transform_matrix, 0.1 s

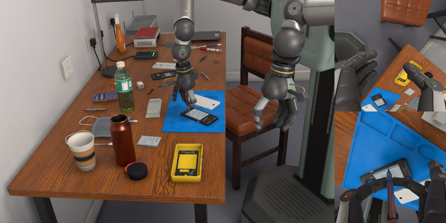R 493 -181 66, -6 0 -100, 0 -100 0, 5, tips 0 -13 129, 23 81 144, 0 10 131, -23 81 144. L 472 291 216, 18 0 -98, 98 -2 18, 52, tips 0 36 145, 23 -34 146, 0 -34 146, -23 -34 146. Base. Camera 1056 971 770, -33 -80 -49, -90 42 -8
right matrix: 0.998 -0.002 -0.065 0.493 -0.002 -1.000 -0.002 -0.181 -0.065 0.002 -0.998 0.066; gripper: 0.005; thumb: 0.000 -0.013 0.129; index: 0.023 0.081 0.144; middle: 0.000 0.010 0.131; ring: -0.023 0.081 0.144
left matrix: 0.014 0.983 0.182 0.472 1.000 -0.015 0.004 0.291 0.007 0.182 -0.983 0.216; gripper: 0.052; thumb: 0.000 0.036 0.145; index: 0.023 -0.034 0.146; middle: 0.000 -0.034 0.146; ring: -0.023 -0.034 0.146
base: 0.000 0.000 0.000

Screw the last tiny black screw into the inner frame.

right matrix: 0.865 0.498 -0.056 0.495 0.497 -0.867 -0.035 -0.181 -0.066 0.002 -0.998 0.065; gripper: 0.000; thumb: 0.000 0.008 0.112; index: 0.023 0.082 0.144; middle: 0.000 -0.023 0.098; ring: -0.023 0.082 0.144
left middle: 0.000 -0.034 0.147; ring: -0.023 -0.034 0.147
